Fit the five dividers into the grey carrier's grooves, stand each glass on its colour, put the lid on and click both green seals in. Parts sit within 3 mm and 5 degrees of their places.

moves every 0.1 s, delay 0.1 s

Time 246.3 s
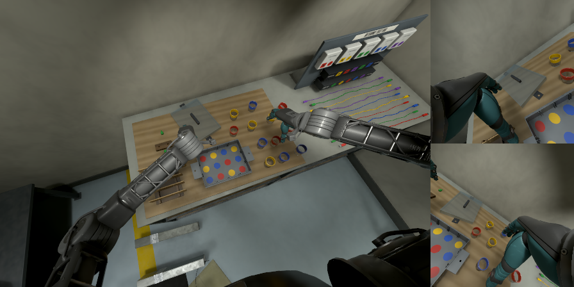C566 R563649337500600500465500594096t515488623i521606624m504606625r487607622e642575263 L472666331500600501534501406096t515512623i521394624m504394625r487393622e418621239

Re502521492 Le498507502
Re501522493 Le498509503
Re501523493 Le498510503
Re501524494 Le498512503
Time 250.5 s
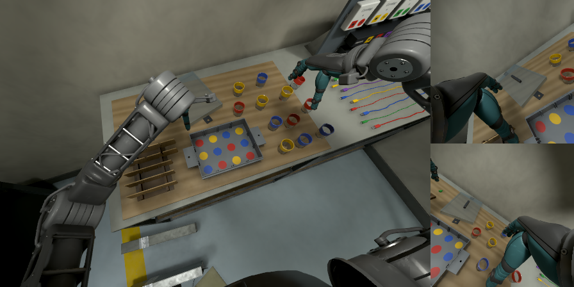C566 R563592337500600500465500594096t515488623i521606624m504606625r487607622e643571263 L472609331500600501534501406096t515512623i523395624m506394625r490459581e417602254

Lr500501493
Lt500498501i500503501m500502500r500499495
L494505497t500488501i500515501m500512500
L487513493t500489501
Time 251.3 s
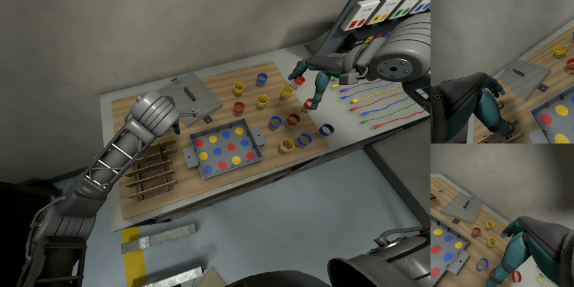C566 R563592337500600500465500594096t515488623i521606624m504606625r487607622e643571263 L461620325500600501534501406060t515491624i524417626m506415625r490460566e407609243

L463536481t500488500i500512500m500512500
L463536481t500490500i500512500m500512500
L463535481499501500500t500491500i500512500m501512500
L463535481t500491500i500507500m501505500e474502459
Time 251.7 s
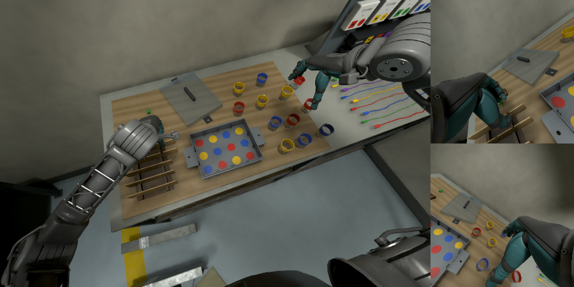C566 R563592337500600500465500594096t515488623i521606624m504606625r487607622e643571263 L448633318500600501534501406034t515479624i524430626m506428625r490460566e399613231

L464534482t500497500m500505500e476499460
L466533483t500496500m500503500e480498463
L475529488t500494499i499504499m500504499r500500499
L485524493t500499500i500500499m500501500
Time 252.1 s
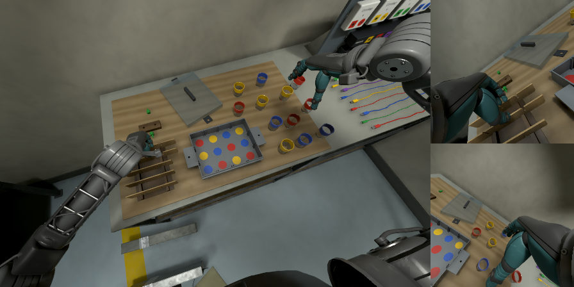C566 R563592337500600500465500594096t515488623i521606624m504606625r487607622e643571263 L434646311500600500533500406022t515472624i524436626m506435625r490460566e390613215

L494515498t500499500i500499500
L498508499t500501500
Lr500500501
L500500500
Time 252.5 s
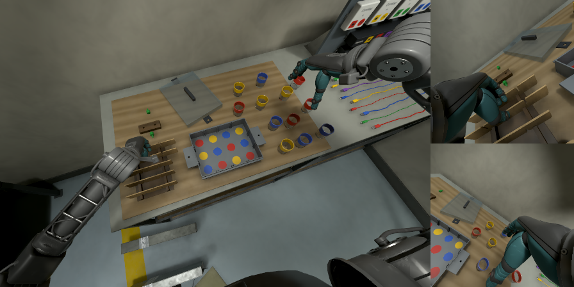C566 R563592337500600500465500594096t515488623i521606624m504606625r487607622e643571263 L431652310500600500533500406020t515470624i524435625m506435625r490460566e388614210

hold
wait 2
L501508500t500496500i500506500m500505500
L502515500
L502519499i500506500m500506500
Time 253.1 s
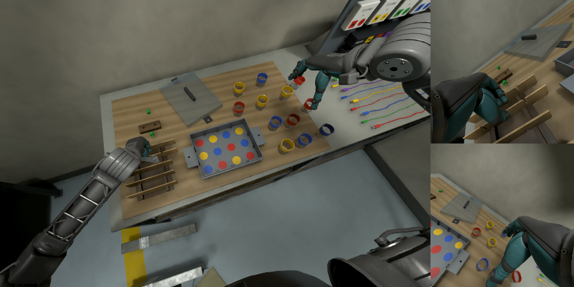C566 R563592337500600500465500594096t515488623i521606624m504606625r487607622e643571263 L431654310500600500533500406013t515468624i524440626m506439626r490460566e389615210

L501516500t500497501i500506500m500506500
L500511500t500497501i500506500m500506500
Lt500496500i500506500m500506500
Lt500494499i500505499m500505499
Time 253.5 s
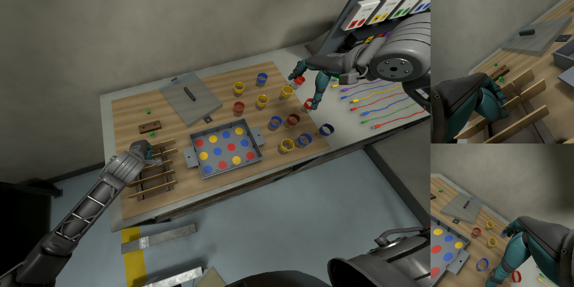C566 R563592337500600500465500594096t515488623i521606624m504606625r487607622e643571263 L431659310500600500533500406004t515464625i524446626m507446626r490460566e390616209

Lt500494499i500501499m500500499
Lt500497500
Lt500495498i498506498m499505498r500500499
Lt501490496i497510497m499509497r500500497
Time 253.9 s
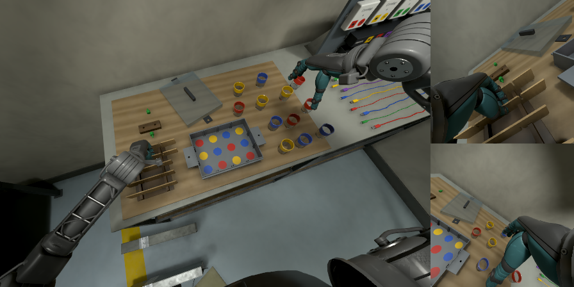C566 R563592337500600500465500594096t515488623i521606624m504606625r487607622e643571263 L432659310500600500533500406000t515461624i524446626m506445626r490460566e390616209

Lt501486494i497512496m499511495
Lm499509496r500500497
Lt502485494i498509497m499507496r500500497
Li498508497
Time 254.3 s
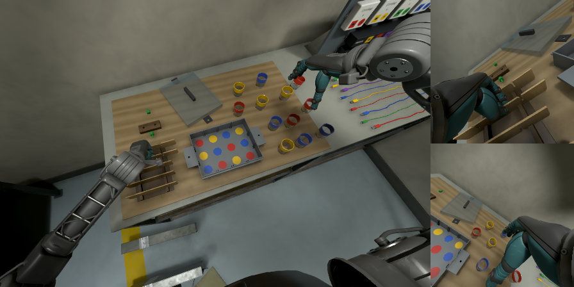C566 R563592337500600500465500594096t515488623i521606624m504606625r487607622e643571263 L432659310500600500533500406000t515462624i524449626m506448625r490460563e390616209

L500499500r500500497
L500490500
L500478501m500507497r500499497
L504463502
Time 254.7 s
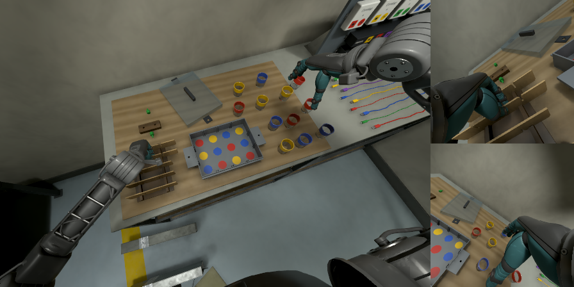C566 R563592337500600500465500594096t515488623i521606624m504606625r487607622e643571263 L432657310500600500533500406000t515462624i524449626m505448625r490459559e390616209

L511454504e499490518
L527460508r500499498e508495528
L543477512501500500500
L555493515
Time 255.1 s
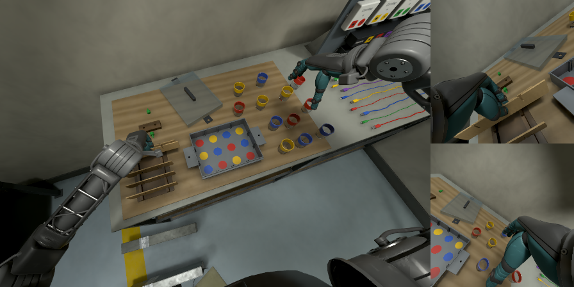C566 R563593337500600500465500594096t515488623i521606624m504606625r487607622e643571263 L439641312500600500533500406000t515461624i524449626m506448626r490458557e390613216

L559499515
L558500516501500501500
L557500516e539505536
L558500515e540503534
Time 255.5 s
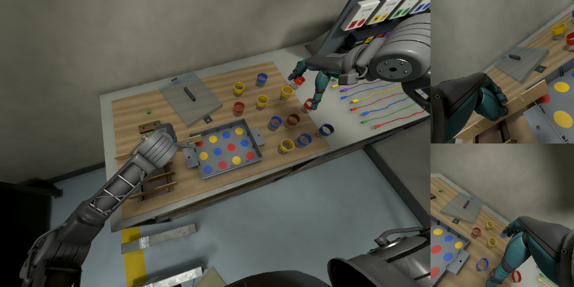C566 R563593337500600500466500594096t515488623i521606624m504606625r487607622e643571263 L461641318499600502533502406000t515461624i524449626m506448626r490458556e404618231

L558499515501500500500e542501532
L558500515e544500529
L557500516501500500500e545497526
L557500515501501500500e547495524
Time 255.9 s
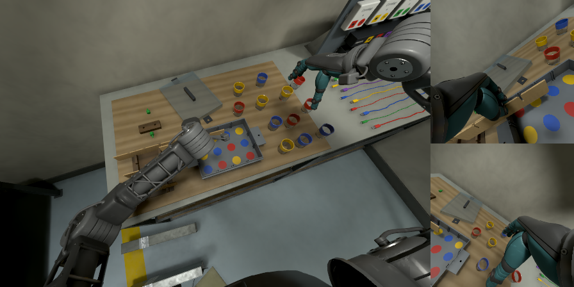C566 R563592337500600500466500594096t515488623i521606624m504606625r487607622e643571263 L487641325499600503533503406000t515461624i524449626m506448626r490458556e425618247

L557500515e545490523
L551502513501500500500e536482523
L541503511e525476522
L526508508501500500500e512479516
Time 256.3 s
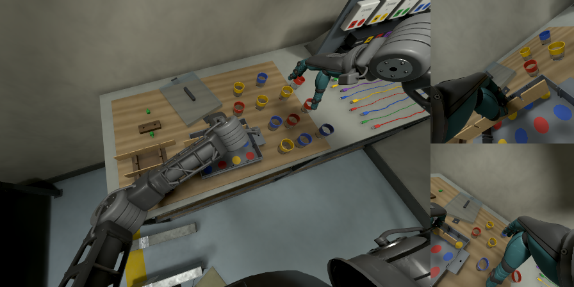C566 R563592337500600500466500594096t515488623i521606624m504606625r487607622e642571263 L506641330498600504533504406000t515461624i524449626m506448626r490458556e438614254

L514514504e504485510
L505513501t501485495r500499500e499492505
L502506500
hold
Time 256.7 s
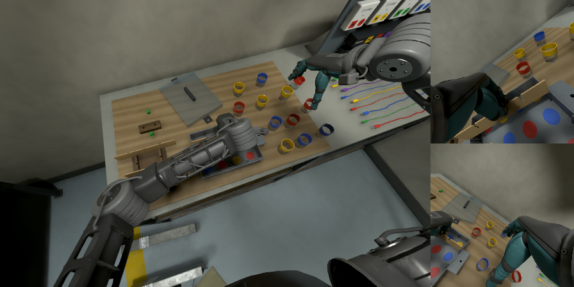C566 R563592337500600500465500594096t515488623i521606624m504606625r487607622e643571263 L511645332498600504532505405000t515461624i524449626m506448626r490457556e441607259

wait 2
L500501500501499500500
L500501500502498501500e500494503
L501501500503498502500e500491505
L501500501503498502500
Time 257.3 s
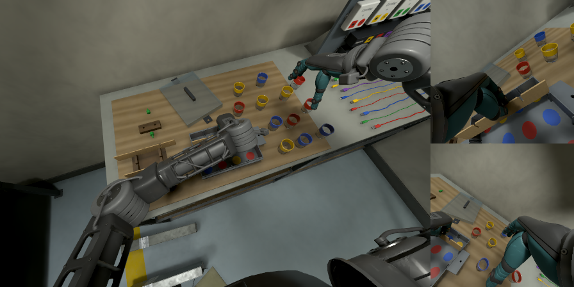C566 R563592337500600500466500594096t515488623i521606624m504606625r487607622e643571263 L511646332498600505533506406000t515461624i524449626m506448626r490457556e441607259

hold
L500500500e500497502
hold
hold
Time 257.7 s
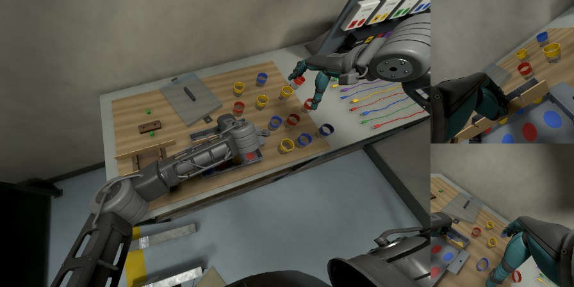C566 R563592337500600500465500594096t515488623i521606624m504606625r487607622e643571263 L512646332496600508535509407000t515461624i524449626m506448626r490457556e441605260

hold
hold
L499499500501500499500
L498497500501499497500e493497500
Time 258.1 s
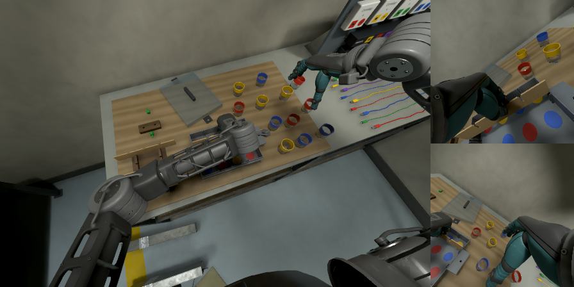C566 R563592337500600500465500594096t515488623i521606624m504606625r487607622e643571263 L511646332496600508535509407000t515461624i524449626m506448626r490457556e441604261

L497498499501499496500e491495501
L498502500
L499506500e497496502
L501507500
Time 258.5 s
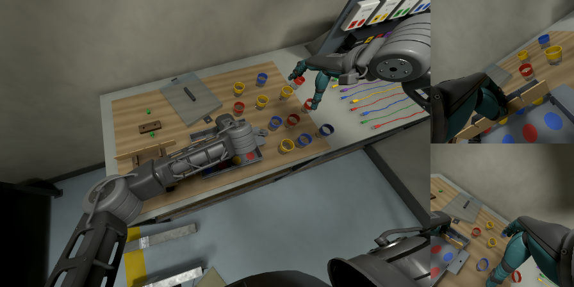C566 R563593337500600500465500594096t515488623i521606624m504606625r487607622e643571263 L511645332500600509536509407000t515461624i524449626m506448626r490457556e439603261

L500506500
L499505500
L499503499
L499503500500500501500
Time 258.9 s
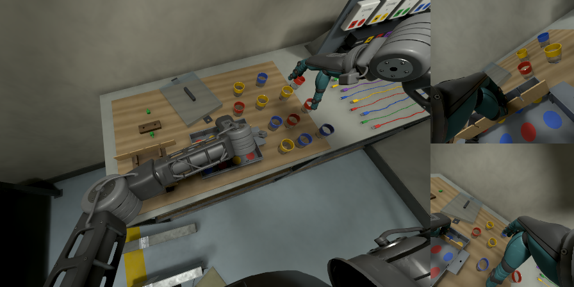C566 R563592337500600500465500594096t515488623i521606624m504606625r487607622e643571263 L511648332500600509536509407000t515461624i524449626m506448626r490457556e438603261

L500504500500500502500
L501506500499500503500
L501506500499500503500
L501507501499500502500
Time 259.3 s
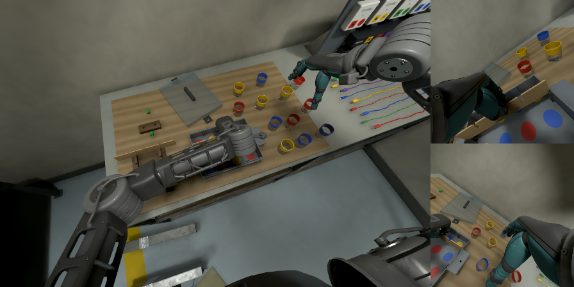C566 R563592337500600500465500594096t515488623i521606624m504606625r487607622e643571263 L511650332497600509536509407000t515461624i524449626m506448626r490457556e440603261

L501506501
L500507500500500501500
L500506500
L500506500
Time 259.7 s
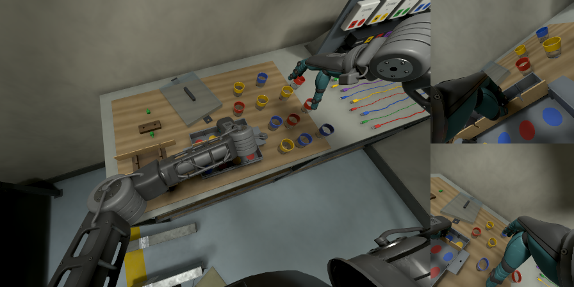C566 R563592337500600500465500594096t515488623i521606624m504606625r487607622e643571263 L511652333496600508536509407000t515461624i524449626m506448626r490457556e441604261

L500506500
L500507500
L500506500
L500506500
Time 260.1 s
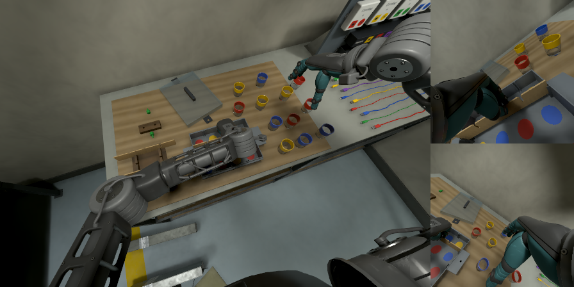C566 R563592337500600500465500594096t515488623i521606624m504606625r487607622e643571263 L511655333495600508536509407000t515461624i524449626m506448626r490457556e442605260

L500506500
L500506500
L500506500
L500506500
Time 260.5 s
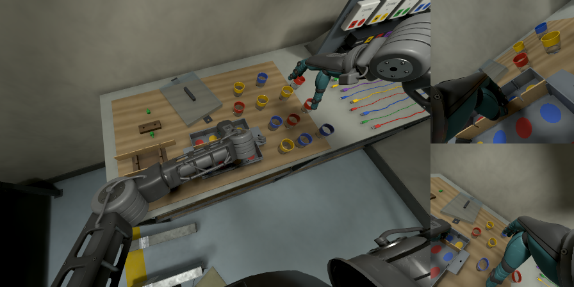C566 R563592337500600500465500594096t515488623i521606624m504606625r487607622e643571263 L511657333495600508536509407000t515461624i524449626m506448626r490457556e442606260

L500507500
L500506500
hold
L500500500
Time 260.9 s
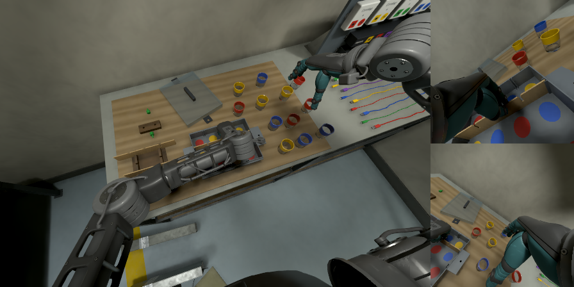C566 R563592337500600500465500594096t515488623i521606624m504606625r487607622e643571263 L511659333495600509536510407000t514461624i524449626m506448625r490457556e442607259

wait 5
L500500500t501488496i498506498m500506497
Lt500495499i499502499m500502499
Lt500501500i500499500m500499500
Lt500503500i500497500m500497500
L500500500t500505500i500495500m500495500
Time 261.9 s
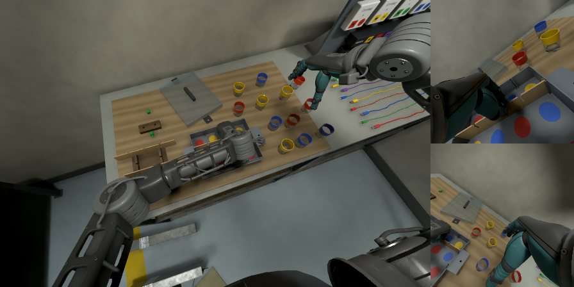C566 R563592337500600500465500594096t515488623i521606624m504606625r487607622e643571263 L511659333495600508536509407001t514463624i524447626m506447626r490457556e442606259

Lt500507500i500491500m500492500r500502504
Lt501504500r500503506
Lt501501500i500496500r500502507
Lr500501505
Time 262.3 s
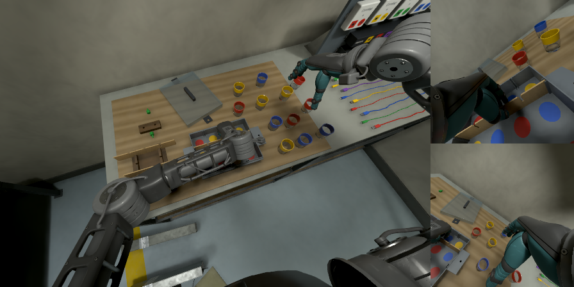C566 R563592337500600500465500594096t515488623i521606624m504606625r487607622e643571263 L511659333495600508536509407014t514469624i524440626m506439626r490459560e442606259

L500492500t500502500i500497500m500497500r500500504
L499480500499500500500
L487473499
L469475497499500499500
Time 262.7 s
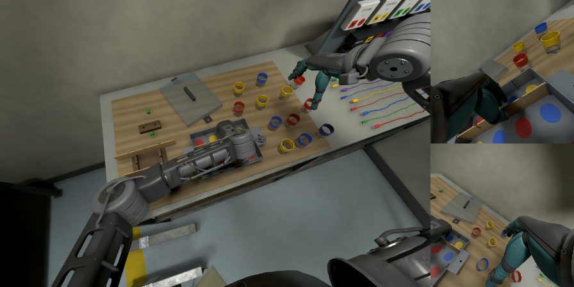C566 R563592337500600500465500594096t515488623i521606624m504606625r487607622e643571263 L511654332495600508536509407019t515470624i524436626m506436626r490460566e440605260

L451483494499500499500e453494492
L443492492498501499500e447496486
L441498492e448497482
L441501493498501499500e450497478
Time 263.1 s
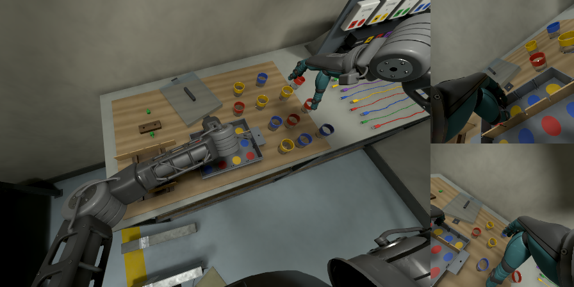C566 R563593337500600500465500594096t515488623i521606624m504606625r487607622e643571263 L492648330497600506535507407020t515471624i524436626m506436626r490460566e420603255

L441500493e452495475
L441500493498501499500e455494473
L441501492e458493471
L441501492498501499500e460492469
